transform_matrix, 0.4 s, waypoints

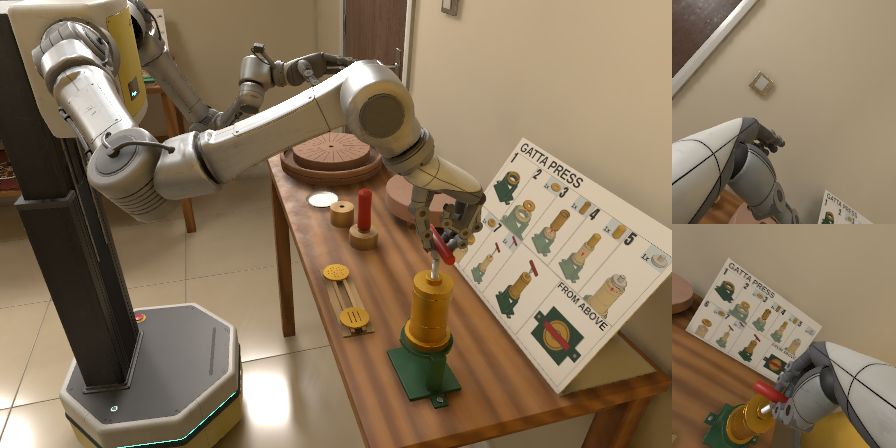R 653 -676 263, -2 -1 -100, 100 -1 -2, 10, tips 16 36 134, 26 61 136, 7 63 135, -11 46 60. L 609 -22 328, 56 -82 -14, -82 -51 -28, 104, tips 9 10 133, 25 -112 135, 6 -113 135, -11 -113 131. Base. Camera 420 -1225 646, 13 84 -52, 99 -15 0
right matrix: 0.006 1.000 -0.021 0.653 1.000 -0.006 -0.007 -0.676 -0.007 -0.021 -1.000 0.263; gripper: 0.010; thumb: 0.016 0.036 0.134; index: 0.026 0.061 0.136; middle: 0.007 0.063 0.135; ring: -0.011 0.046 0.060
left matrix: -0.154 -0.815 0.558 0.609 -0.273 -0.508 -0.817 -0.022 0.949 -0.279 -0.145 0.328; gripper: 0.104; thumb: 0.009 0.010 0.133; index: 0.025 -0.112 0.135; middle: 0.006 -0.113 0.135; ring: -0.011 -0.113 0.131
base: 0.000 0.000 0.000

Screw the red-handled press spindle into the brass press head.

right matrix: 0.471 0.882 -0.025 0.652 0.882 -0.472 -0.002 -0.676 -0.013 -0.021 -1.000 0.260; gripper: 0.000; thumb: 0.013 0.057 0.127; index: 0.024 0.050 0.131; middle: 0.006 0.053 0.130; ring: -0.011 0.045 0.061
left matrix: -0.154 -0.815 0.558 0.609 -0.274 -0.507 -0.817 -0.022 0.949 -0.279 -0.145 0.328
